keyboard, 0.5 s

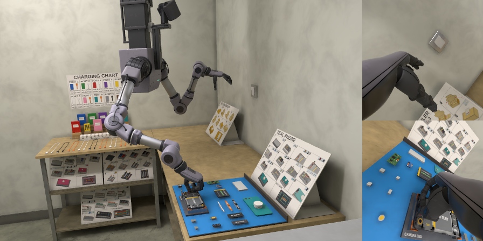R 36 631 1238, 1 100 0, 100 -1 -3, 0, tips 16 39 107, 21 49 108, 5 43 71, -11 41 63, -27 38 57. L 288 221 2047, 38 91 17, -92 35 18, 96, tips 15 12 123, 26 -105 124, 5 -106 125, -16 -106 122, -40 -102 103. Base. Camera 665, -1 22 98, 100 5 0

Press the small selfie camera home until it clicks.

R> d2 r13 w1 thumb -1 -3 0 index 0 3 0 ring 0 0 1
